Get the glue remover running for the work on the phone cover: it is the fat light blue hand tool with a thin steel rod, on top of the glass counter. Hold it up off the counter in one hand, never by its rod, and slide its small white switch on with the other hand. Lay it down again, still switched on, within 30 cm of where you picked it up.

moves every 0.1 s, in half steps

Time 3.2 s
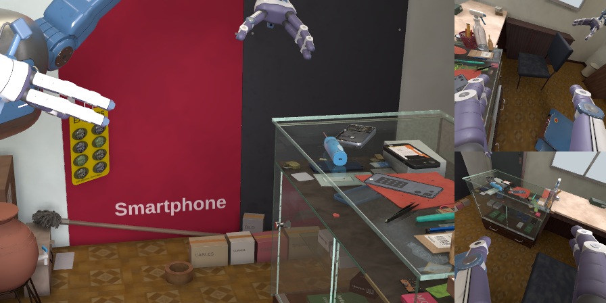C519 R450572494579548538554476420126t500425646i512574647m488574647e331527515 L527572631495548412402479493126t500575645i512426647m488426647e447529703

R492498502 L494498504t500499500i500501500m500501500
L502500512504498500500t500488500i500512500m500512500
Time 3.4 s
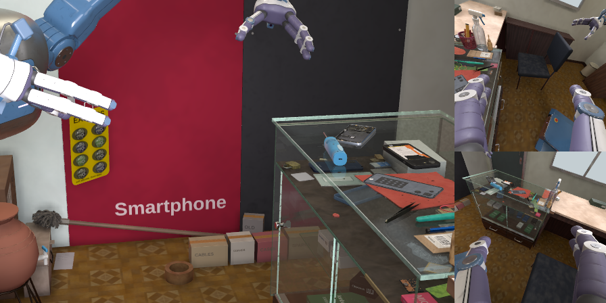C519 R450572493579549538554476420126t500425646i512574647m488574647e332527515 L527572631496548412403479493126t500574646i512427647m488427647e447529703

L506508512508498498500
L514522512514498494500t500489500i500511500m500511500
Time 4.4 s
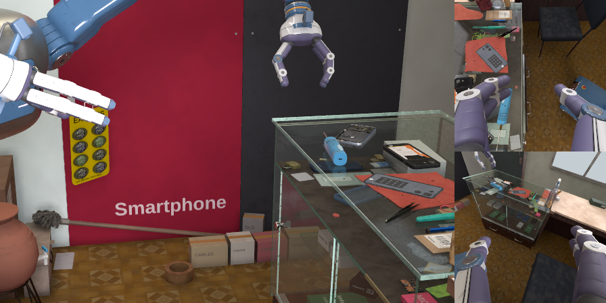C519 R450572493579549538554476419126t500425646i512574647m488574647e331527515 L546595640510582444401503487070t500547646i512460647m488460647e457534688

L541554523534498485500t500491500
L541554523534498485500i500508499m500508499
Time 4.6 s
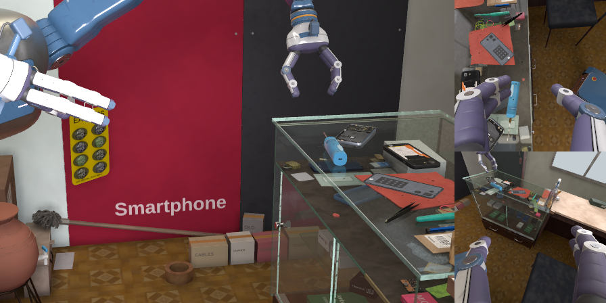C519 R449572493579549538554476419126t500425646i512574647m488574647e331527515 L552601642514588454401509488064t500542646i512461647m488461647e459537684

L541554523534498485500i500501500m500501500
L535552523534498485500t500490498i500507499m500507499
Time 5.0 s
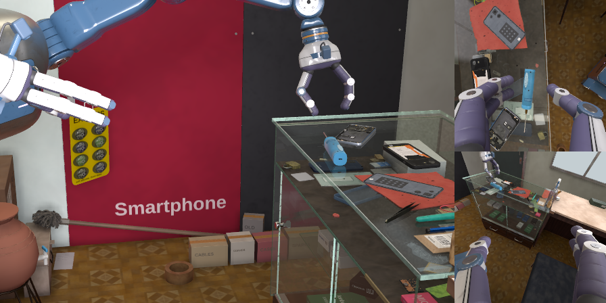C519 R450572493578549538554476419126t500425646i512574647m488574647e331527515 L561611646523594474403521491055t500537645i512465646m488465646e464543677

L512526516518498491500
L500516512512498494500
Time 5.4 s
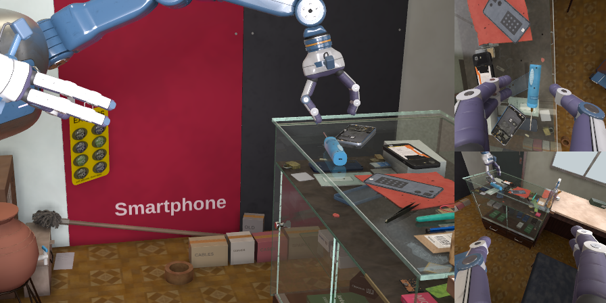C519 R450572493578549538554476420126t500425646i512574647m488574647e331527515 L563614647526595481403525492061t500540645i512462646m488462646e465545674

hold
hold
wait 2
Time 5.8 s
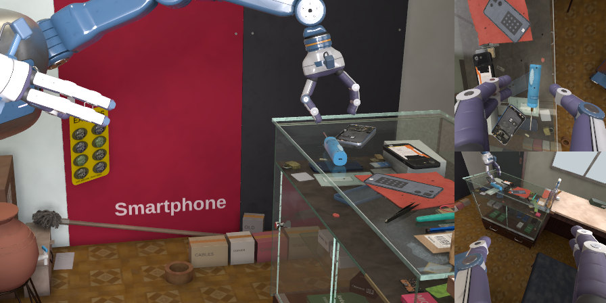C519 R450572493578549538554476420126t500425646i512574647m488574647e331527515 L563614647526595480403525492061t500540645i512462646m488462646e465545674

hold
L488498508
hold
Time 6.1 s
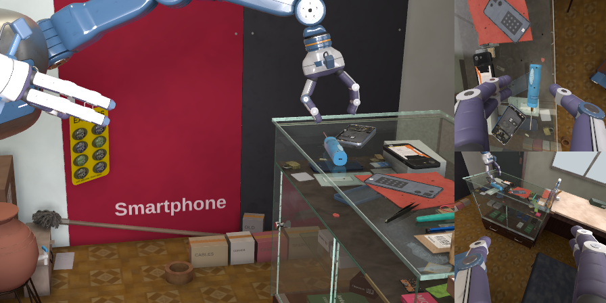C519 R449572493578549538554476420126t500425646i512574647m488574647e331527515 L563614648526595480403525492061t500540645i512462646m488462646e465545674

L488498506
hold
L488502506t500495500i500505500m500505500
L488516508500500500500
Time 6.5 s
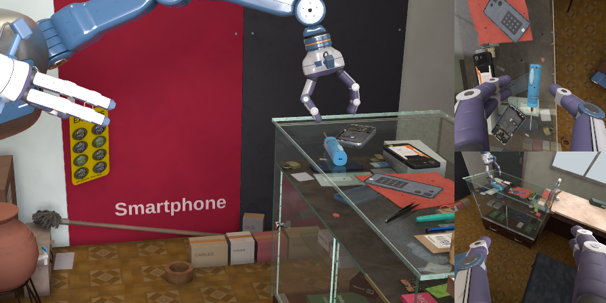C519 R449572493578549538554476420126t500425646i512574647m488574647e331527515 L563614648526595480403525492060t500539645i512462646m488462646e465545674

L488534510502502500500t500495500
L490558512t500496499
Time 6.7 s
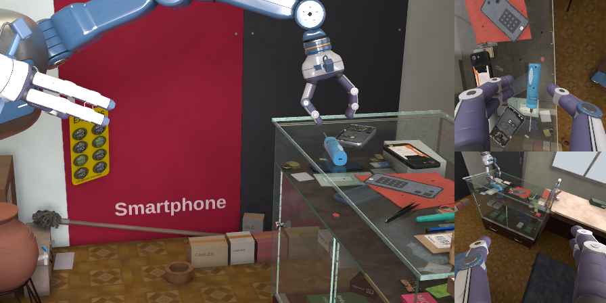C519 R449572493578549538554476420126t500425646i512574647m488574647e331527515 L563617648525595481403525493053t500536645i512466646m488466646e465546674

L492568510502502498500t500487498i500510499m500510499
L494560506500502498500t500494499i500504500m500504500
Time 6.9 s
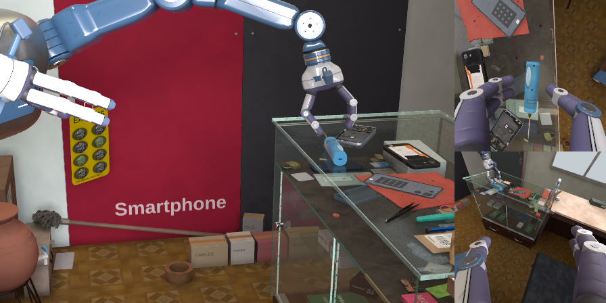C519 R449572493578549538554476420126t500425646i512574647m488574647e331527515 L563625649525595481403525494047t500532645i512468646m488468646e467549674

L494542502t500488497i500510498m500510498
L494520502t500506501i500497501m500497501
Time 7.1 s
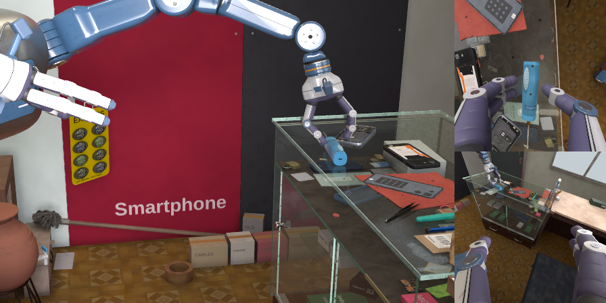C519 R450572493578549538554476420126t500425646i512574647m488574647e331527515 L564630648526595480403525495037t500526644i512472646m488472646e468551674

Li500496501m500496501
hold
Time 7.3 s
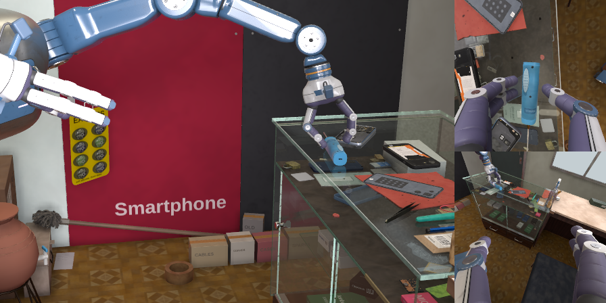C519 R450572493578549538554476420126t500425646i512574647m488574647e331527515 L564631648526595480403525495042t500530645i512471646m488471646e468552674

hold
hold
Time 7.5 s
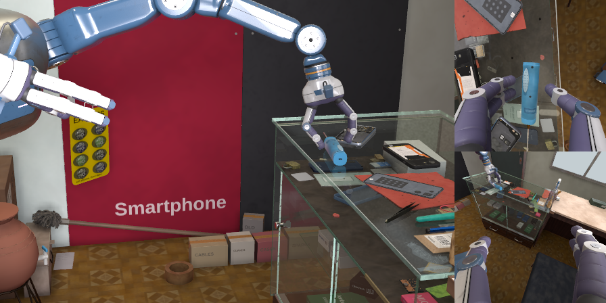C519 R449572493578549538554476420126t500425646i512574647m488574647e331527515 L564631648526595480403525495047t500533645i512469647m488469647e468552674

L490500506
L492508504
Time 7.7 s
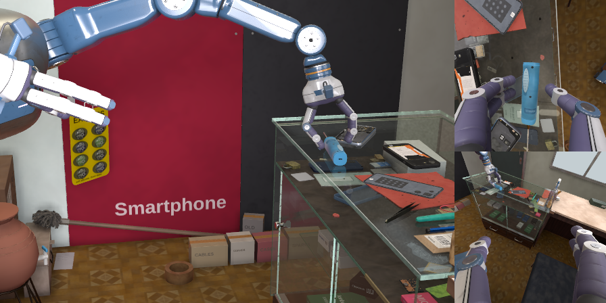C519 R449572493578549538554476420126t500425646i512574647m488574647e331527515 L564631648526595480403525495047t500533645i512469647m488469647e468552674

L494516504
L494522502
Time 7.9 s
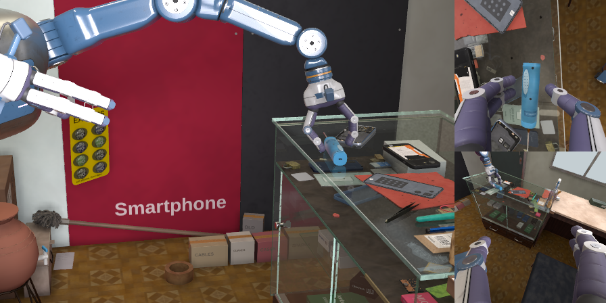C519 R449572493578549538554476420126t500425646i512574647m488574647e331527515 L565633648526595480403525495047t500533645i512469647m488469647e469554673

L492526500t500496500i500505500m500505500
L492520500
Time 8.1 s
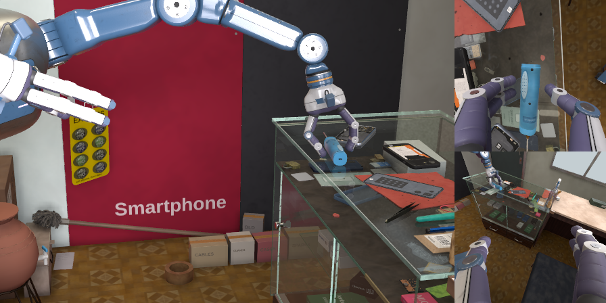C519 R450572493578549538554476420126t500425646i512574647m488574647e331527515 L565636647525595480403525495044t500532645i512470647m488470647e469556672

L490514502t500496500i500505500m500505500
L490506506t500496500i500505500m500505500
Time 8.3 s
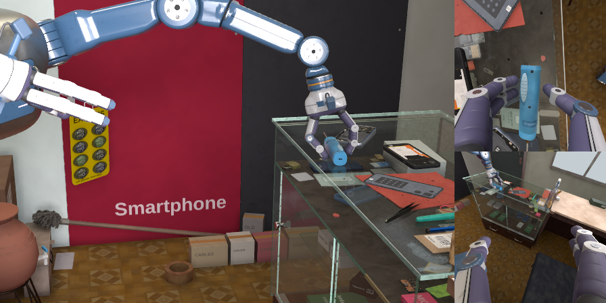C519 R449571493579549538554476420126t500425646i512574647m488574647e331527515 L565637647526595480403525495038t500529645i512473647m488473647e470557672

L488504506t500496500i500505500m500505500
Lt500496501i500505500m500505500
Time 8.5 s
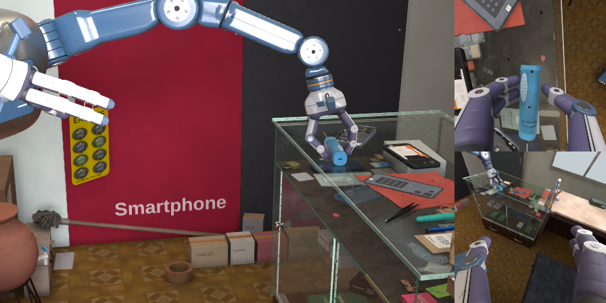C519 R449571493579549538554476420126t500425646i512574647m488574647e331527515 L565637647526595480403525495033t500526645i512476647m488476647e470558671

Lt500496501i500505500m500505500
Lt500496501i500505500m500505500
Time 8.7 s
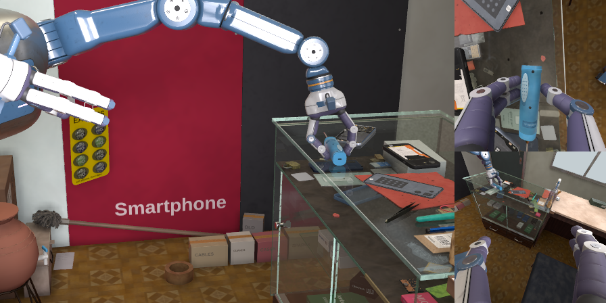C519 R449571493579549538554476420126t500425646i512574647m488574647e331527515 L565637647526595480403525495029t500524646i512478647m488478647e470558671

Lt500495499i500505499m500504499
R494500502500502502500t500505500i500494500m500494500 L488502506t500482493i500514495m500514495
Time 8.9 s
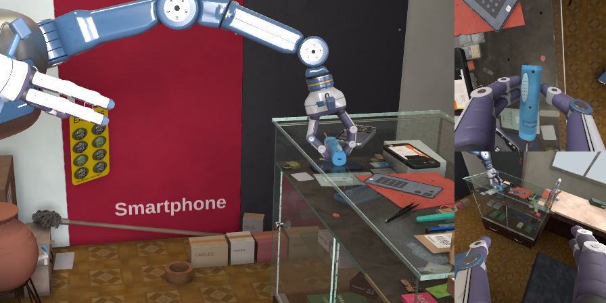C519 R449571493579549538554476419126t500425646i512573647m488573647e331527515 L565637647526595480403525495028t500524646i512479647m488479647e470558671

R500502508504504506500t500512500i500488500m500488500 L488494506t500470485i500524490m500524490
R508506516508506510500i500489500m500489500 L488480508t500467482i500527488m500527488
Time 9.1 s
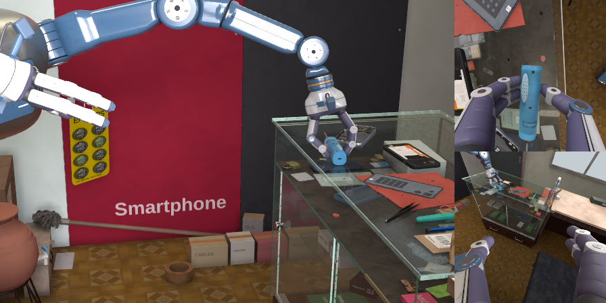C519 R450572494578550538554479418114t500433646i512565647m488565647e332527515 L566637647526595480403525495025t500522645i512479646m488480646e470558671

R519510527512510516500t500510499i500490499m500490499 L488462508t500468484i500526489m500526489
R529514537517514522500t500507500i500489500m500489500 L484446504t500474489i500521492m500521492
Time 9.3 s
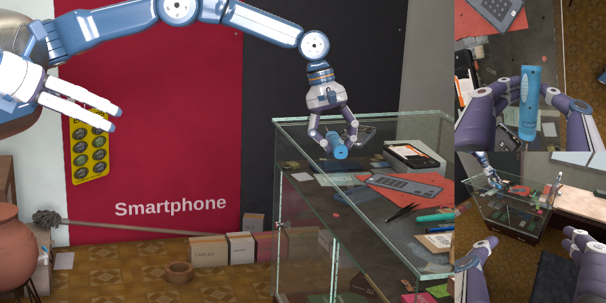C519 R453574497576553538552486416103t500439646i512559647m488559647e335525517 L566632647526594480403526495025t500522645i512479646m488480646e469556672

R535516543519516527500t500506500i500489500m500489500 L474434491500502502500t500475489
R539518547521518529500t500506500i500488500m500488500 L463432477498506504500t500472486i500524490m500524490
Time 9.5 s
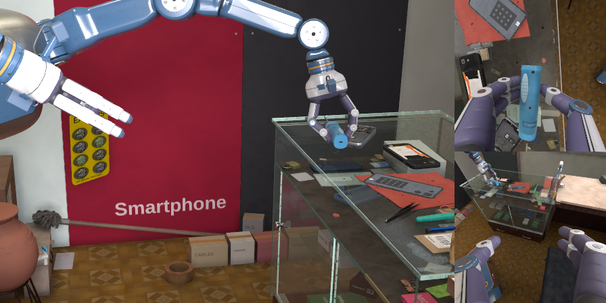C519 R458575502572558537548497412093t500442646i512552647m488552647e341521521 L565625645526594479403526496025t500522645i512479646m488480646e468553672

R541520549523518529500t500506500i500489500m500489500 L451446455498510506500t500468484i500527489m500526489
R541520549523518527500t500507500i500489500m500489500 L438468440496514508500t500467483i500528488m500528488
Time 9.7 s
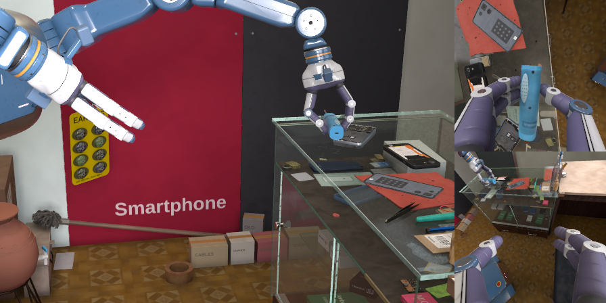C519 R462578507568563538542509410082t500446646i512545647m488545647e349518525 L561619640523595477403524500025t500522645i512480646m488480646e466548671

R541520549521520529500t500508500i500495500m500495500 L434482430496516508500
R541520549521520529500t500509500i500495500m500495500 L432486428494516508500
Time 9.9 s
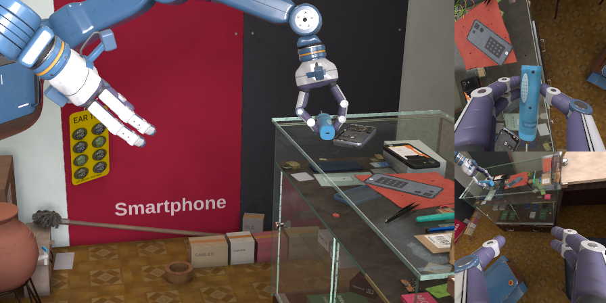C519 R467580512564567537533520408074t500451646i512542647m488542647e357516530 L555618631520595475402522505025t500522645i512480646m488480646e464543669

R541520551523518527500t500509500 L434488430494516508500
R541520551523518527500t500501500i500497500m500497500 L436486430494516508500
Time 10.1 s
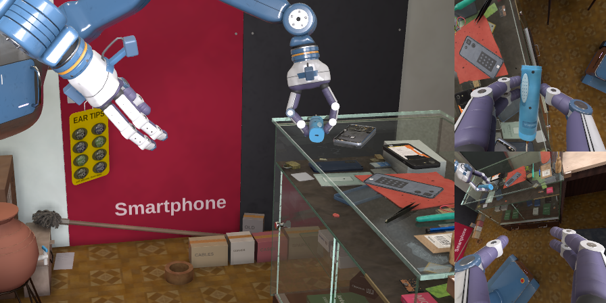C519 R472583517559570539525530408067t500456646i512540647m488540647e364515535 L549617624516595472402519510025t500522645i512480646m488480646e461540666

R543522551523518527500t500512498i500487498m500487498 L438484428494516506500
R543522551523520529500t500503500i500497500m500497500 L436482426494514506500
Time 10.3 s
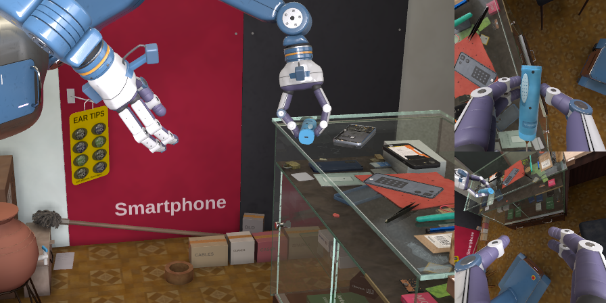C519 R477585522554573541516539409057t500460645i512534646m488534646e372516539 L543615616512594469403518516025t500522645i512480646m488480646e459537663

R541522551523520529500t500516498i500490499m500490499 L438482428494514506500
R542522553521518529500t500498501i500506501m500506501 L436482428494516508500
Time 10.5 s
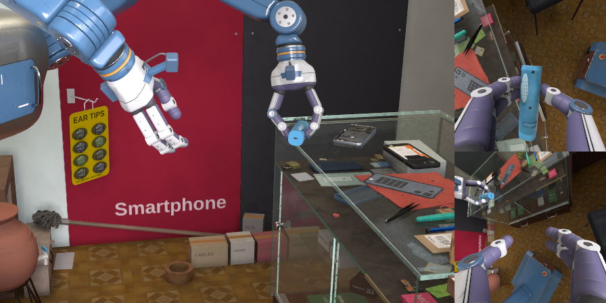C519 R481588527549576543504547412049t500466645i512532646m488532646e379518542 L537614608508594467403516520025t500522645i512480646m488480646e457534659

R542522553521518527500t500497500 L436484430494516508500
R542522555523520527500 L436484428492516506500
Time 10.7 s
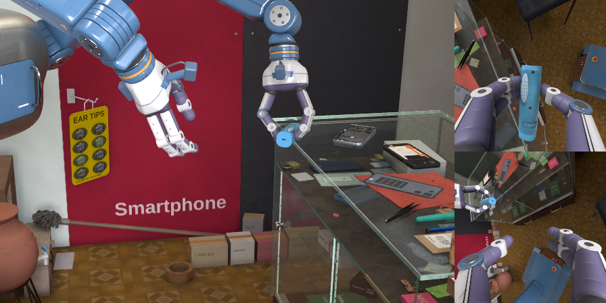C519 R486590533544577546493553416058t500462645i512537647m488537647e386521545 L531613600504594465404513525025t500522645i512480646m488480646e454533655

R542522555523520527500 L436484428492516506500
R540522553523518527500 L438482430492516506500
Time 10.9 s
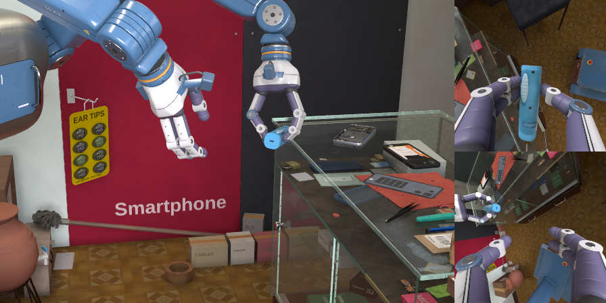C519 R490593538539578549482558421061t500460645i512538647m488538647e392525548 L525611593500593463406512530025t500522645i512480646m488480646e452531651

R538524555523518527500 L436484428494516506500
R536524555523520527500 L436484430494516506500
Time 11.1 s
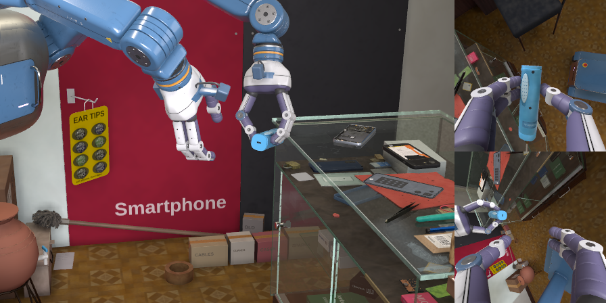C519 R495596544534578553471562427061t500460645i512538647m488538647e398531549 L519610585496592461407511535025t500522645i512480646m488480646e449530647

R532522553521518525500 L442486438494514506500
R525526551519516525500 L448486445494512504500
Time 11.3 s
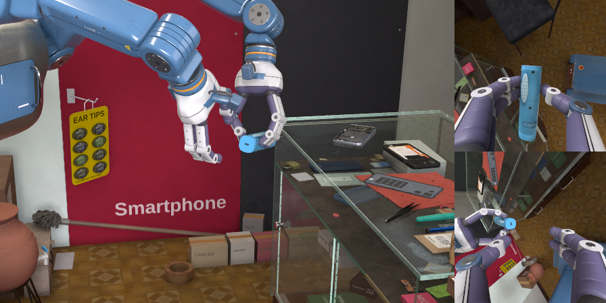C519 R499598549530577556460564434061t500460645i512538647m488538647e403536550 L514609578492591460409510540025t500522645i512480646m488480646e447530643

R515524542517512522500 L461488459494510504500
R505516530512510514500 L471492475
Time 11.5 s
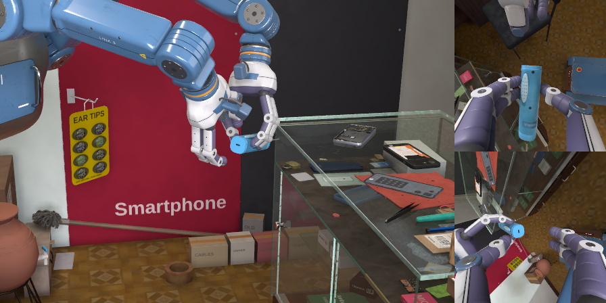C519 R501600552526576559453564439061t500460645i512538647m488538647e407543550 L510608574490590459410509542025t500522645i512480646m488480646e445530640

R493510518 L482494489498504502500
hold
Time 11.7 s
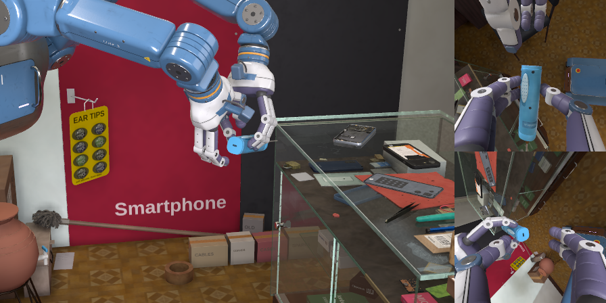C519 R502600553527576559451564440061t500460645i512538647m488538647e408544551 L509608573489590459410509543025t500522645i512480646m488480646e444530639

hold
hold
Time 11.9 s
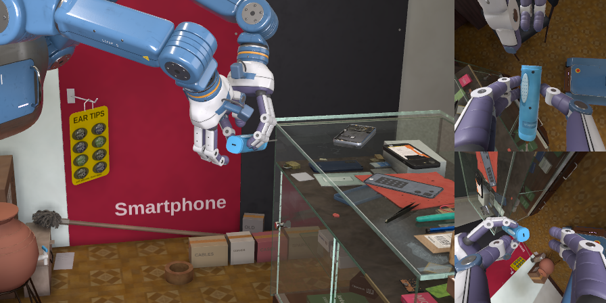C519 R502600553527576559452564440061t500460645i512538647m488538647e408544551 L509607573489590458410509543025t500522645i512480646m488480646e444530639

hold
R484508508502500504500
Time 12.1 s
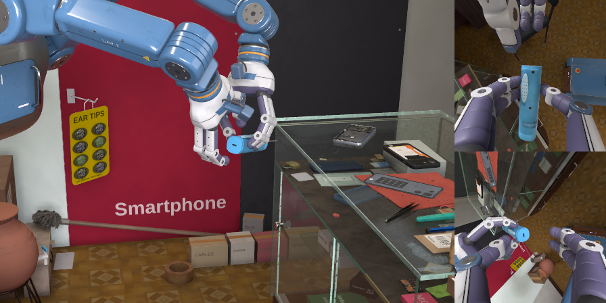C519 R502600553527576559452564440061t500460645i512538647m488538647e408544551 L509608573489590458410509543025t500522645i512480646m488480646e444530639

R484512516
R485520530500500502500
